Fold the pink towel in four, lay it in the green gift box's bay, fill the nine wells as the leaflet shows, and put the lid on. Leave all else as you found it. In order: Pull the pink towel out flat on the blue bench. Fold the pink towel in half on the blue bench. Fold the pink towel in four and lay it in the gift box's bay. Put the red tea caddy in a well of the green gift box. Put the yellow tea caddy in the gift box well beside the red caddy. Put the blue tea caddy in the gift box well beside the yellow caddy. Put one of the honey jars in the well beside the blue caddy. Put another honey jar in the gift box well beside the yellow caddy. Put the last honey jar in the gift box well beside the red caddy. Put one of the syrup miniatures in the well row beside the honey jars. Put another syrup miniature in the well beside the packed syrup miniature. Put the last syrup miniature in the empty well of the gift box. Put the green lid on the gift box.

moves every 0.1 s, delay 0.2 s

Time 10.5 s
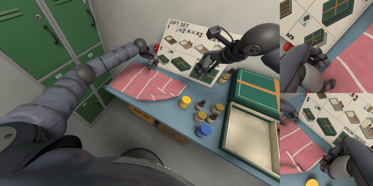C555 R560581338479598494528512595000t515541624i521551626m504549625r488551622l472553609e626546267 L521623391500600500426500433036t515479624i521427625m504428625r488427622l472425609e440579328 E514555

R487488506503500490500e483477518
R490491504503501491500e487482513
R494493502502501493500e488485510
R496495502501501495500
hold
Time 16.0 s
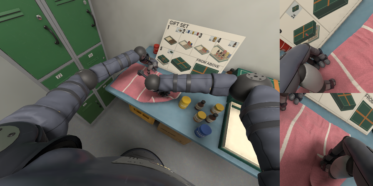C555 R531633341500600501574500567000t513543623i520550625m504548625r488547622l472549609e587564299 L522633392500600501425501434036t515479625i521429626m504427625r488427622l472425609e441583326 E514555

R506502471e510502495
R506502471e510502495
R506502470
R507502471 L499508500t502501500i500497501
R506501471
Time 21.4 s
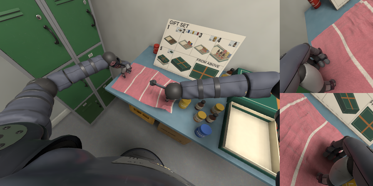C555 R544633336500600500551500586036t515521624i521572625m504572625r488572621l472573609e602551293 L476633385501600500451500413036t515479624i521428625m504428625r488429622l472426609e402583313 E514555

R501503500t500505500i500494500m500495500r500496500l500495500 Lt500496500i500504500m500504500r500505500l500505500
Ri500494500m500495500r500496500l500495500 Lt500496500i500504500m500504500r500505500l500505500
Rt500505500i500494500m500495500r500496500l500495500 Lt500495500i500504500m500504500r500505500l500505500
Rt500505500i500494500m500495500r500496500l500495500 Lt500495500i500505500m500504500r500505500l500505500
Rt500506500i500494500m500495500r500496500l500495500 Lt501495500i500505500m500504500r500505500l500505500
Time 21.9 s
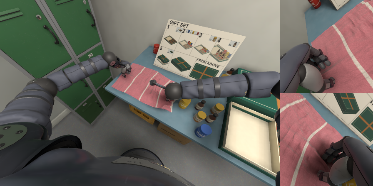C555 R544633337499600500551500586024t515525625i521564626m504564625r488566621l472565609e602551293 L476633386501600500452500413025t514474624i521434625m504434625r488437622l472434609e403583313 E514555

Rt500506500i500494500m500495500r500496500l500495500 Lt501495500i500505500m500504500r500505500l500505500
Rt500506500i500494500m500495500r500496500l500495500 Lt500495500i500505500m500504500r500505500l500505500
Rt500506500i500493500m500495500r500496500l500495500 Lt500495500i500505500m500504500r500505500l500505500
Rt500506499i500493499m500495500r500496500l500495500 Lt500495500i500505500m500504500r500505500l500505500
Rt500507500i500492499m500495500r500496500l501495500 Lt500494500i500505500m500504500r500505500l501506500
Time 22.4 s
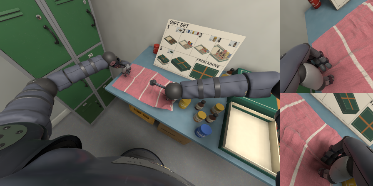C555 R544633337500600500551500586011t515532625i521557626m504557625r488560621l472558609e602551293 L476633386501600500452500413013t515468625i521441625m504440625r488444622l472441609e403583313 E514555

Rt500506500i500493498m500495500r500496500l501494500 Lt500494500i500506500m500504500r500506500l501506500
Rt500505500m500495500r500496500l500495500 Lt500493499i500506499m500505500r500505500l500506500
Rt500501499m500495499r500496500l500496500 Lt500493499i500507499m500505500l500504500
Rt501508498m500498499r500492500 Lt501493499i500506498m500505500
R501503500t501515495i499492497m500497498 L500502500m500505500
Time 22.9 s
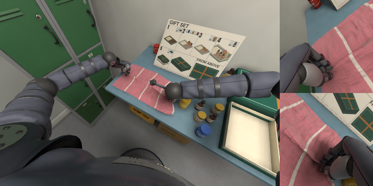C555 R544633337500600500551500586000t515536625i522552626m504551626r488554621l472550609e602551293 L476633386501600500452501413000t514462625i521447626m504446625r488452622l472450609e403583313 E514555

R502496500t502522493i498489496m500496498 L499495500t501497499i499502499m500505500
R503487500t502522492m500495497 L498487499t501492498i499505499m500501499
R502479500 L497478499t502485495i499508497m501502498
R501474498i500487495 L496473497t503479492i499512496m501504497
R500467494i500487495e504478496 L494466493500501500500t503479492e490483500
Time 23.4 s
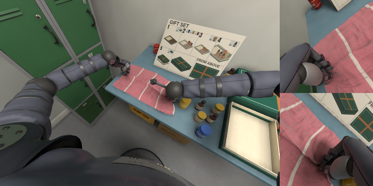C555 R545628336500600500551500586000t515538625i520552626m503550625r488547621l472549609e603548291 L475628385500600500452500413000t514461625i521448626m504449626r488453622l472451609e401580312 E514555

R497461491500501500500e502474496 L491461490500502500500
R494458488m501496498e500475496 L489458488500503500500
R493457487500501500500e501476495 L489457486500503500500t502479492
R494456487500501500500e500474494 L489456486500503500500i498512495
R494457487499501500500 L489457486
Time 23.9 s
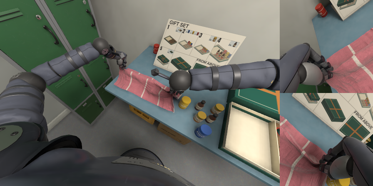C555 R543607331499600501552500585000t516539625i522552626m504550625r488546621l472549609e605536289 L471607380501600500448501414000t515460625i522449626m504449626r488453622l472451609e394571311 E514555

R495465489499501500500 L491465488499502501500
R497474492 L493474492
R498486496 L496486496500501500500
hold
R500500500
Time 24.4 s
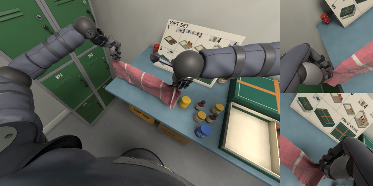C555 R541590326499600500554500584000t516539625i522552626m504550625r488546621l472549609e605526286 L466590374500600500446500416000t515460625i522448626m504449626r488453622l472451609e390565309 E514555

hold
hold
hold
hold
hold
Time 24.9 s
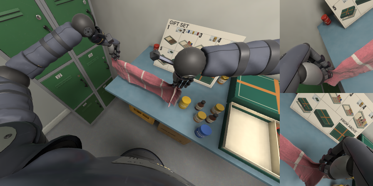C555 R541590326499600500553500585000t516539625i522552626m504550625r488546621l472549609e605526286 L466590374500600500445500416000t515460625i522448626m504449626r488453622l472451609e390565309 E514555

hold
hold
hold
hold
hold
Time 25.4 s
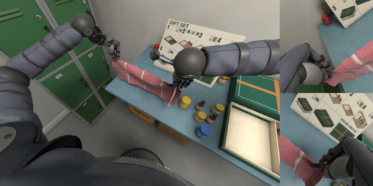C555 R541590326499600500553500584000t516539625i522552626m504550625r488546621l472549609e605526286 L466590374500600500445500416000t515460625i522448626m504449626r488453622l472451609e390565309 E514555

hold
hold
hold
hold
hold
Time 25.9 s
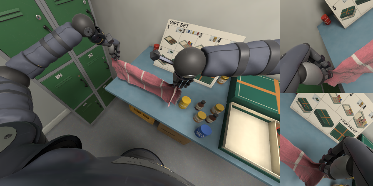C555 R541590326499600500553500584000t516539625i522552626m504550625r488546621l472549609e605526286 L466590374500600500445500416000t515460625i522448626m504449626r488453622l472451609e390565309 E514555

hold
hold
hold
hold
hold
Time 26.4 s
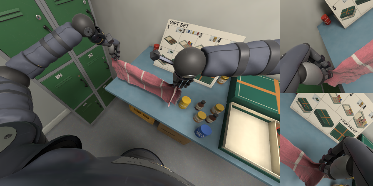C555 R541590326499600500553500584000t516539625i522552626m504550625r488546621l472549609e605526286 L466590374500600500445500416000t515460625i522448626m504449626r488453622l472451609e390565309 E514555

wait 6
R502511503 L502510503
R505522507 L505521507
R508527512 L508527512
R510527515 L509528515
R511527517e501513502 L511527517
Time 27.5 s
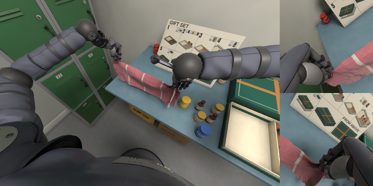C555 R543599330499600500554501584000t516539625i522552626m504550625r488546621l472549609e605531287 L469599378500600500445500416000t515460625i522448626m504449626r488453622l472451609e392568310 E514555

R512525518 L512525518
R513524519 L513524519
R513524519 L513524520
R513524519 L513524520
R513523519 L512523519
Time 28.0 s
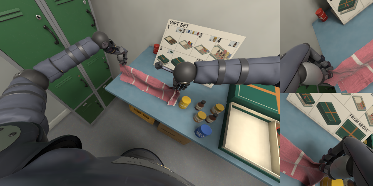C555 R550613340499600499553501585000t516539625i522552626m504550625r488546621l472549609e607539288 L475613389500600500445500416000t515460625i522448626m504449626r488453622l472451609e401574315 E514555

R512522518e499509502 L511522517
R511522516 L510522516
R509520514 L509521515
R509520513 L509520513
R508518512 L508517511
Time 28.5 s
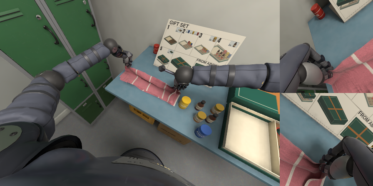C555 R555625349499600499553501584000t516539625i522552626m504550625r488546621l472549609e607546289 L481625397500600500445500416000t515460625i522448626m504449626r488453622l472451609e412580319 E514555

R506515509 L507514510
R503508505 L504508506
L501503501
hold
hold
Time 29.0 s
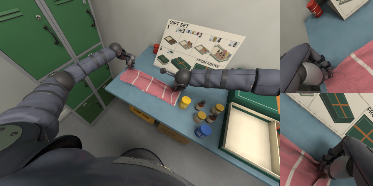C555 R558631353499600500553501585000t516539625i522552626m504550625r488546621l472549609e606550289 L484631401500600500445500416000t515460625i522448626m504449626r488453622l472451609e417582321 E514555

hold
hold
R501499500i498488495r500501500 L500499500i498512495
Rt500510496i498497498m500504500r499508502l498507502 L500498500t501490496i498503498m500498499r499493501l498493502
R500498500t499489500i499516501m500518502r499520502l496519503 L500497500t500512500i499484501m500486500r499480502l497478503
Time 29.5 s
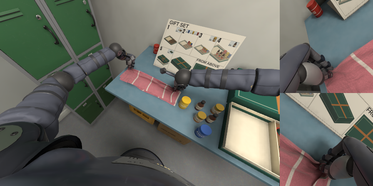C555 R558631353499600500554500584000t516539625i523552626m504550625r488547621l472549609e606550289 L484631401500600500445500416000t515459625i522448626m504449626r488452622l472451610e417582321 E514555

R500497500t499473500i499526500m500528501r498534500l499532501 L500497500t501526500i500475500m500469500r498466500l499470501e498495502
R500495500t499469500i499531500m500529500r500528500l501526499 L500496500t501531500i500468499m500473500r500473500l502472498
R499493500i500519499r501515499l501518497 L500492500t500523500i500480499r502486498
R499484500t500491499r502507499l503508498e501488499 L500483499i499491499m500493499r502493499l502491498
R499475500500498500500r501504499l502505499 L500475498500502500500t500504500
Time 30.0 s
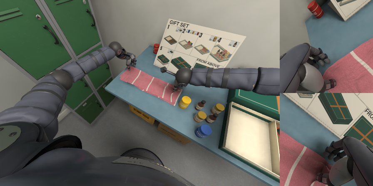C555 R558628353499600500553500585056t515511624i521583626m504582626r487581623l471582611e606549289 L484628401500600500445500416054t515487625i522416626m504419625r487419623l472417610e417580321 E514555

R494476503500489499500l502503499 L503476491501511500500m500498500
R489484506500480499500 L506484483501521500500
R486491510500475500500 L507492480501526500500
R486498510500473501500e504496496 L507498480502527501500
R486500510500473501500e503497497 L508501479502527501500
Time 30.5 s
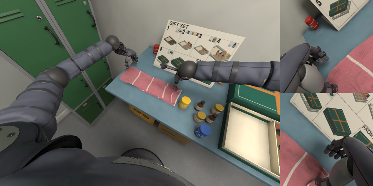C555 R553619356500600500525500597061t515509624i521584626m504584625r488585622l473587609e608544287 L486619394500600502422502438061t515491625i521415626m504416625r488416622l473413609e413577321 E514555

R485500509500473500500e501499499 L507500478502527500500
R485500509501473500500e498497501 L507500478502528500500
R485501509500472500500 L507501479501528500500
R485501510500472500500 L507500479501527500500
R486501510500473500500 L507500479502527501500
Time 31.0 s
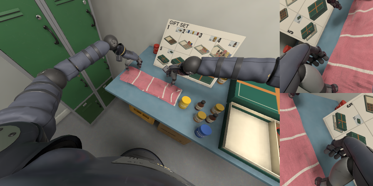C555 R545619362500600499473501596061t515509624i521584626m504584625r488585622l473587609e608541288 L490619382502600506401503485061t515491625i521415626m504416625r488416622l473413609e413578321 E514555

R486500509500473500500 L507501479502527501500
R485499510501472501500 L508500479502527500500
R484501510501472501500 L509500478502528500500
R481502512500473500500 L512501476502527501500
R472503518500478500500 L522503473501522501500e515500505
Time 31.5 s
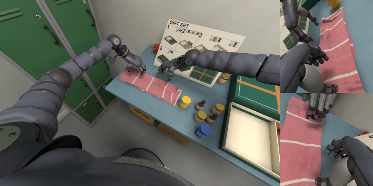C555 R536619367500600500429500570061t515509624i521584626m504584625r488585622l473587609e603547291 L495619370505600509407501537061t515491625i521415626m504416625r488416622l473413609e417579322 E514555

R464505523500484500500 L531505471500516500500
R467505520501491500500 L528505476500508500500
R477503514 L521504484
R489500507 L512501492500500500500
R498500501500500500500
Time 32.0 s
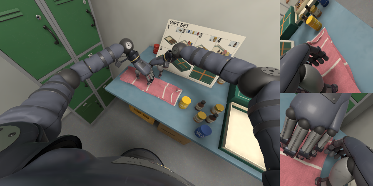C555 R522621376500600500416500554061t515509624i521584626m504584625r488585622l473587609e586558300 L508621359506599509416500555061t515491625i521415626m504416625r488416622l473413609e425581324 E514555

R501500500 L501500499
hold
R500502500 L500502500
R503511498500499499500e500503500 L503511498500499500500
R507521497500498499500e501509498 L507520496500498500500
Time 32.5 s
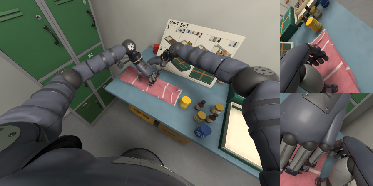C555 R521622377500600499416500554061t515509624i521584626m504584625r488585622l473587609e584558301 L509622358506599509416500555061t515491625i521415626m504416625r488416622l473413609e425582324 E514555

R506523497500498500500e501513497 L507523496
R504521498e499513499 L504521498500499500500
R501517499e498510499 L501517499
R500511499 L500512500
R500505500
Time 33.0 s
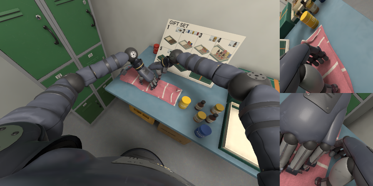C555 R523633376500600499415500552060t515509624i521584626m504584625r488585622l473587609e584564300 L511633357506599508415500553061t515491625i521415625m504416625r488416622l473413609e427586322 E514555

hold
Ri500501499 L500504500
Li501500500
Rt500506501i500497500m500496501r500496500l500495500 Lt500496500i501504500m500504500r500504500l500503500
Rt500506500i500494500m500495500r500495500l500494500 L500503500i500505500m500505500r500505500l500504500
R500503500r500495500l500495500 Lt500496500m500505500l500504500
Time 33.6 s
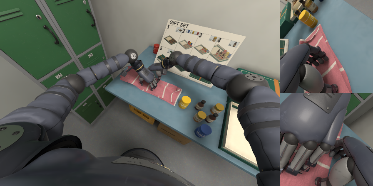C555 R523633376500600500415500552060t515509624i521584625m504584625r488585622l473587609e584565300 L511633357506599509415501553060t515491625i521416625m504416625r488416622l473413609e427587322 E514555

Rt500504500i500495500m500495500r500495500l500495500 Lt500496500i500505500m500505500r500505500l500504500
R500504500500500500500t500504500i500495500m500496500r500495500l500494500 Lt500496500i500505500m500505500r500505500l500504500
Rt500505500m500496500r500495500 Lt500496500m500505500r500506500
Ri500495500m500496500r500495500l500495500 Lt500496500i500505500m500505500r500506499l500504500
Ri500495500m500496500r500495500l500495500 Lt500496500m500505500r500506499l500504500
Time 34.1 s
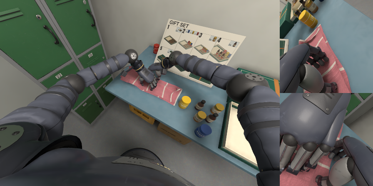C555 R523633376500600500415500552048t515513624i521576625m504576625r488576622l473576609e584564300 L512633357506599509415501553048t515485625i520420625m504425625r488425622l473421609e427587322 E514555

Rt500505500m500496500r500494500l500495500 Lt500495500i501505500m500505500r500505500
Rt500505500i500496500m500496500r500494500l500495500 Lt500495500m500505500r500504500l500504500
Rt501505500i500496500m500496500r500494500l500495500 Lt500495500i500505500m500505500r500504500l500504500
Rt501505500i500496500m500496500r500494500l500495500 Lt500495500i500505500m500505500r500505500l500504500
Rt501506500i500496500m500496500r500494500l500495500 Lt500494500m500505500r500505500l500504500
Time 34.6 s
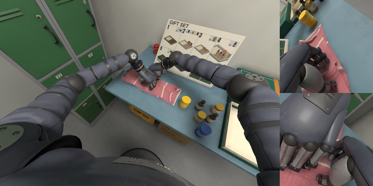C555 R523633376500600500415500552039t514517624i521571625m504571625r488568622l472569609e584564301 L512633357506599509415501553037t515480625i521423625m504432625r488432622l472426609e427587322 E514555

Ri500496500m500496500r500494500l500495500 Lt500494500i500505500m500505500r500505500l500505500
Rt500506500i500496500m500496500r500494500l500495500 Lt500494499m500505500r500505500l500505500
Rt500506500i500495500m500496500r500494500l500495500 Lt500494499i500505500m500505500r500505500l500505500
Rt500506500i500495500m500496500r500494500l500495500 Lt500495500i500505500m500505500r500505500l500506500
Rt500506500i500495500m500496500r500494500l500495500 Lm500505500r500505500l500506500
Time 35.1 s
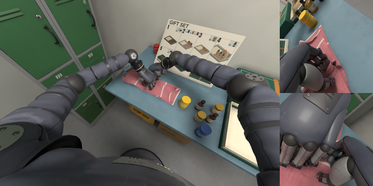C555 R523633376500600500415500552028t515522624i521565625m504565625r488559622l472562609e584564301 L512633357506599509415501553023t515472624i521428625m504440625r488440622l472433610e427587322 E514555

Rt500507500i500495500m500496501r500494500l500495500 Lt500497500i500505500m500505500r500505500l500506500
Rt500507500i500495500m500496501r500494499l500495500 Lt500495500i500505500m500505500r500505500l500506500
Rt500508500i500494500m500495500r500495499l500495500 Lt500494500m500506500r500505500l500506500
Rt501508500i500494500m500494500l501495500 Li501505500m500506500r500505500l500506500
Rt501508500i500494500m500494500r500498500 Lt500494500i501505500m500507499r500505500l501506500
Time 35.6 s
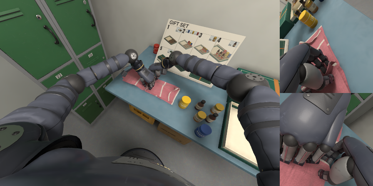C555 R523632376500600500415500552014t514529625i521558626m504558626r488549621l472553609e584564301 L512633357506599509415501553010t515466625i520434625m504447626r488448622l472443610e427587323 E514555

Rt500509499i500493499m500494499 Lt500493499i500505500l501506500
R501503501i500492498m500494499l500499500 L498503502i500506500m500503499
R501497501t500504499i500493498m500494499 L498497501t501497499i500506500
R500488501t500506498i499498499m500499499 L499488501i500507500
R500479501t501513496i499495498m501498498 L500479501i500507499
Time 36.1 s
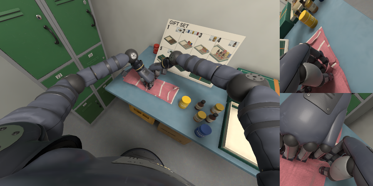C555 R523632376500600500415500552002t515534625i522551626m503551626r488547621l472549609e584564300 L511632357506599509415500553004t514464625i521441626m503449627r488453622l473451610e427586322 E514555

R500473499t502520494i499492497m501497498 L500473499i500507499
R501468499t502522492i499490496m501495497e505480500 L500468499i500507499e497484506
R500466500e505478499 L500465500i500506499
R500470500m500494497e504482499 L500470500i500507498
R500478500e502488500 L500479500t501489497i499505498m501505498
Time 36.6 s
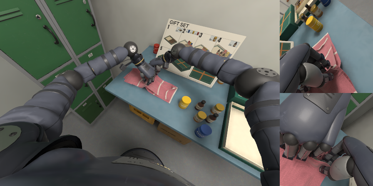C555 R523617376500600500415500552000t515536625i521551626m504552625r488547621l472549609e587555300 L511617357506599509415500553002t515465625i522448626m503450627r488453622l473451610e426580325 E514555

R500489500 L500489500t502482495i498507497m501507497
Lt502477492i498510496m501508496
R500500500 L500499500
hold
hold
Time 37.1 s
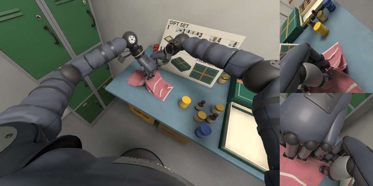C555 R523611376500600500415500552000t515536625i521551626m504552625r488547621l472549609e587552300 L511611357506599509415500553000t514464625i521448626m503450627r488453622l473451610e426577326 E514555

Lt503478492m502509496
R500498500 L500499500
R500488500 L500489500
R500476500 L500476500m500509495
R500463500 L500463499
R500456499e500476499 L500456498
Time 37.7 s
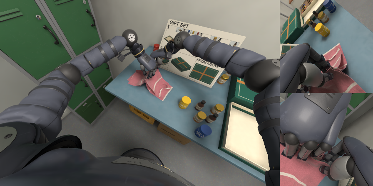C555 R523604376500600500415500552000t515536625i521551626m504552625r488547621l472549609e588549300 L511604357506599509415500553000t515464625i521448626m504450627r488453622l473451610e426575326 E514555

R500452499e498474500 L500453499
R500452499e497475499 L500452500
R500452500e495476499 L500452500
R500453500e493477499 L500453500
R500452499500502500500e494476497 L499451500500502500500
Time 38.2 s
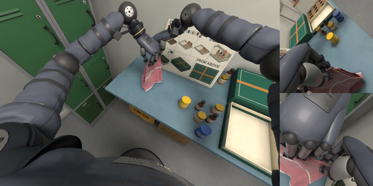C555 R523578376500600500415500552000t515536625i521551626m504552625r488547621l472549609e587536299 L511578357506599509415500553000t514464625i521448626m503450627r488453622l473451610e429563330 E514555

R500453496500504500500e496476496 L497452498500504500500
R500462492500510500500e503475492 L494462497500510500500
R500474488500515500500e510475488 L492474496500515500500
R501486487500517500500 L491487497500517501500
R501496487500518500500 L490496497500518501500e503488500
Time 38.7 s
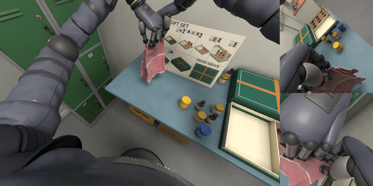C555 R523559373500600500423500564000t515536625i521551626m504552625r488547621l472549609e588523295 L509559356507599508423501564000t514464625i521448626m503450627r488453622l473451610e434551332 E514555

R500500486499519500500 L490500497500519500500e497483499
R499500485499518500500 L490500497500518500500e496482498
R498499485500518500500 L491500497500518500500e501484499
R499500485500517500500 L491500497500517500500e502488499
R500500489500514500500 L494500498500513500500e503490500
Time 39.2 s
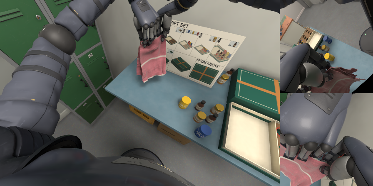C555 R523558364500600500452500588000t514536625i521551626m504552625r488547621l472549609e592512288 L503557354509599505453500588000t515464625i521448626m503450627r488453622l473451610e435542332 E514555

R500500493500510500500 L496500499500509501500e504495500
R499500496500505500500 L498500500500505501500e503496500
L499500500
hold
hold
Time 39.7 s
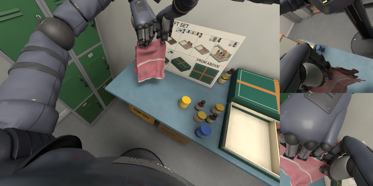C555 R522558361500600500463500593000t514536625i521551626m504552625r488547621l472549609e592507284 L501558353509600504464500593000t515464625i521448626m503450627r488453622l473451610e436539332 E514555

hold
hold
B500500496
B500500487
B500500476
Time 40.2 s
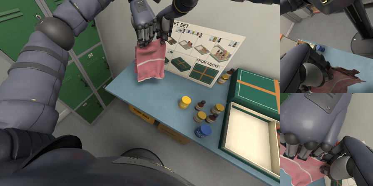C555 R522558361500600500463500593000t514536625i521551626m504552625r488547621l472549609e592507284 L501558353509600504464500593000t515464625i521448626m503450627r488453622l473451610e436539332 E514555

R503500500 L502500499500501500500 B500500465
R504500500500501500500 L503500499 B500500455
R503499499 B500500447
B500500440
B500500434
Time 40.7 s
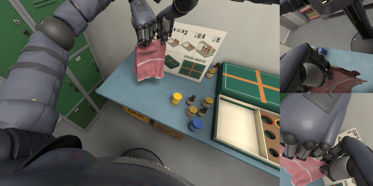C555 R523558361500600500464500593000t514537625i521551626m504552626r488547621l472549609e590507286 L502558353510599504465500594000t515464625i521448626m503450627r488453622l473451610e434539330 E514555

R501500499 L501499499 B500500428
B500500424
B500500422
B500500422
B500500423
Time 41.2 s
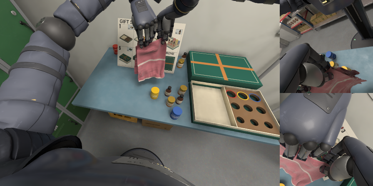C555 R523558361500600500464500593000t514537625i521551626m504552626r488547621l472549609e590507287 L502558353509599503465500594000t515464625i521448626m503450627r488453622l473451610e433539330 E514555

B500500425
B499500429
B499500435
B500500441
B500500449
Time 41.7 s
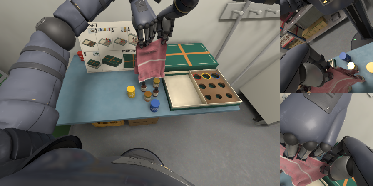C555 R523558361500600500464500593000t514537625i521551626m504552626r488547621l472549609e590507286 L502558353509600504465500594000t515463625i521448626m503450627r488453622l473451610e434539331 E514555

L498500501 B500500458
R498500500 B500500467
B500500477
L498500499 B500500488
R498499500 L497500499 B504500496
